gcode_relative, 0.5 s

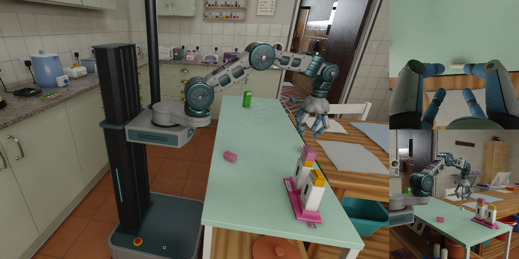R 696 80 121, -1 0 -100, 72 69 -1, 59, tips 0 -39 158, 39 0 157, 0 39 157, -39 0 157. Base. Camera 363 -879 534, -17 88 -44, 98 21 3

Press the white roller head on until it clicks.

G91 G1 X1.2 Y8.5 Z-52.8 A0.0 B0.0 C0.0 S58.8
